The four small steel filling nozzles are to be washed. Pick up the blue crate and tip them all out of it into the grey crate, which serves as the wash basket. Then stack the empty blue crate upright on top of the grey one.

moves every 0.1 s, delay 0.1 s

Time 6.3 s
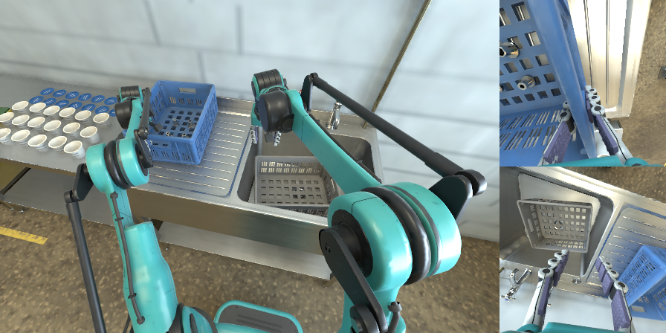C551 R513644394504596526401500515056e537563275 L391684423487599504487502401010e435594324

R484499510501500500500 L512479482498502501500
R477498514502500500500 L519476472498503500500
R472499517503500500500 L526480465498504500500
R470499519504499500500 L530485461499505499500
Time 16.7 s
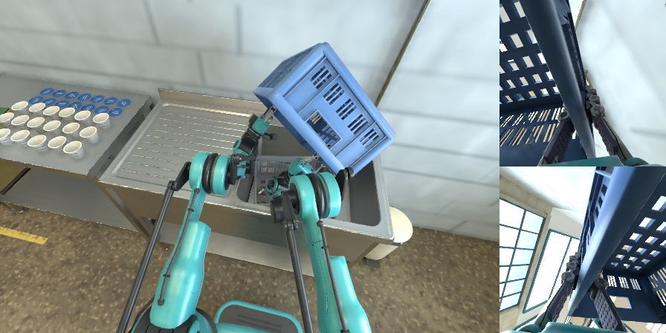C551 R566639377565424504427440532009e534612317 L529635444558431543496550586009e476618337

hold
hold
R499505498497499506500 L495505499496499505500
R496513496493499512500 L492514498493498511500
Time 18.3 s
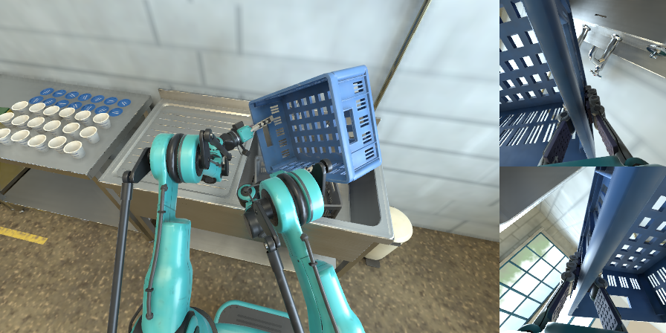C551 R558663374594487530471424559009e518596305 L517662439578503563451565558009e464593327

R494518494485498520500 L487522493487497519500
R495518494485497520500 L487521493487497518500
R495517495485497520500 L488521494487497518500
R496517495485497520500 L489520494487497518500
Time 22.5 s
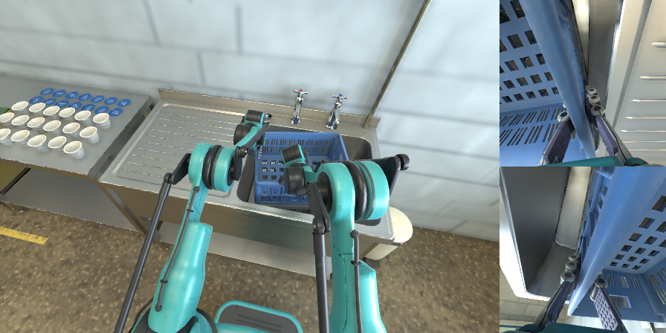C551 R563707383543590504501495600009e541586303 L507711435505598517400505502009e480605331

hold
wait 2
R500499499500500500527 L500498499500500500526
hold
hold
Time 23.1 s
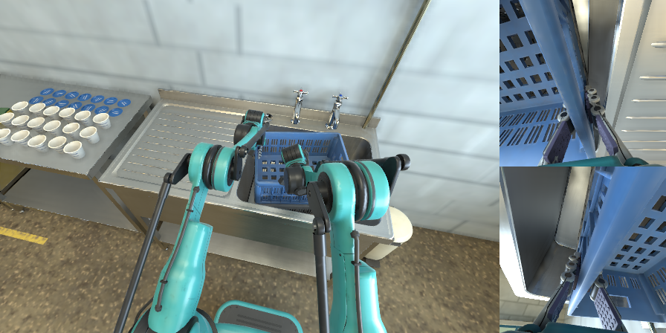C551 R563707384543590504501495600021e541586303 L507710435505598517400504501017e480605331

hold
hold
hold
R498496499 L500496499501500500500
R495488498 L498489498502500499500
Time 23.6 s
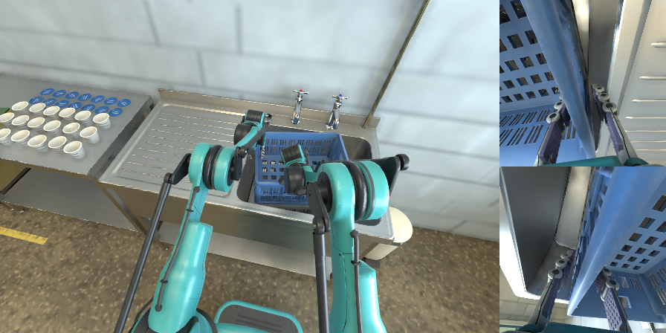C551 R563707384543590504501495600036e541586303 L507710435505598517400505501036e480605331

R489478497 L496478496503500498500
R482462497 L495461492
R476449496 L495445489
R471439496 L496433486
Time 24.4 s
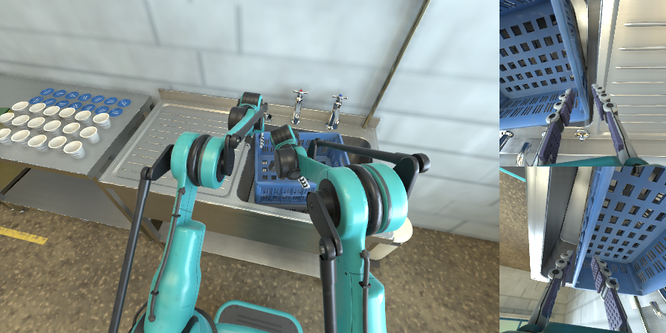C551 R550680382543590504501495600048e537572289 L504682430506598519400506502053e476584319

R477450496 L497446488
R485467497500500500500 L499464492500500500500
hold
hold
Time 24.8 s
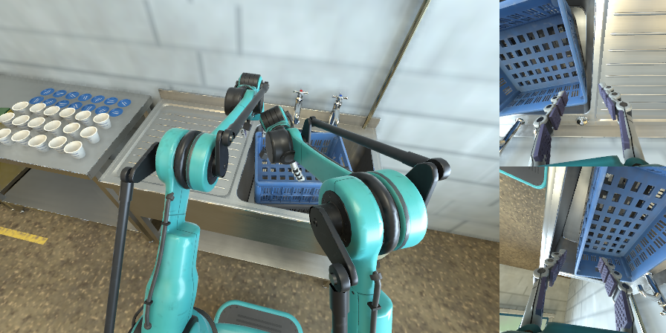C551 R543666382543590505501494600064e536568284 L503666427506598519400506502063e475578314

R500497500
hold
L500497498
hold
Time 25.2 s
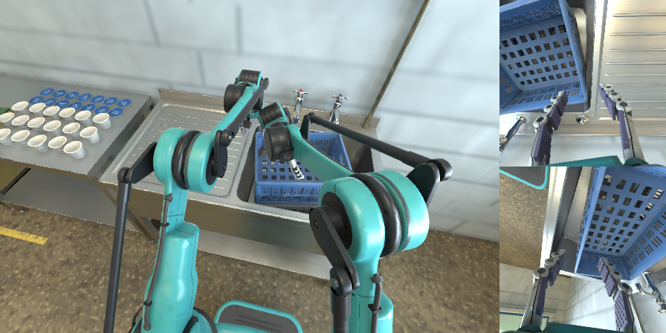C551 R542665382543590504501495600064e536568283 L503665427506598519400506501064e475578314

hold
R500499499
R499499499
hold
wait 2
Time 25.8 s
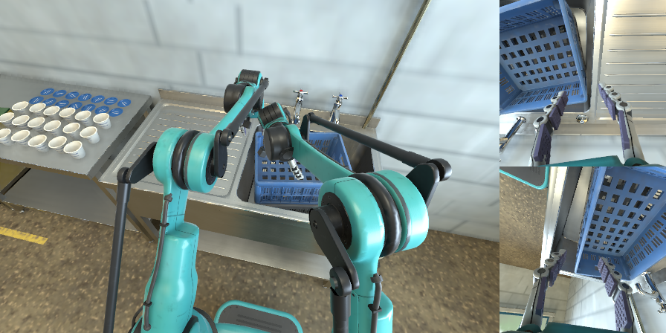C551 R542665382543590504501495600064e536568283 L503665427506598519400506502064e474578314

hold
hold
hold
hold
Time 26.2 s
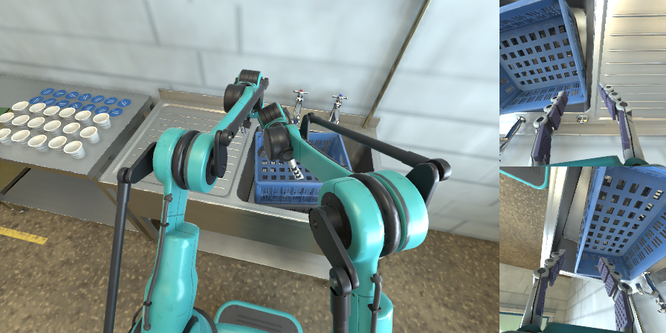C551 R542665382543590504501495600064e536568283 L503665427506598519400506502064e475578314

hold
hold
hold
hold
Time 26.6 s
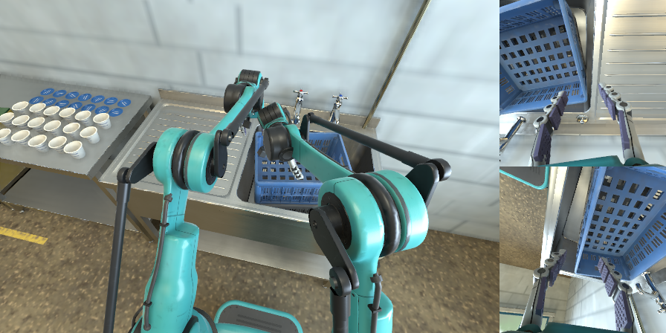C551 R542665382543590504501495600064e536568283 L503665427506598519400506502064e475578314

done
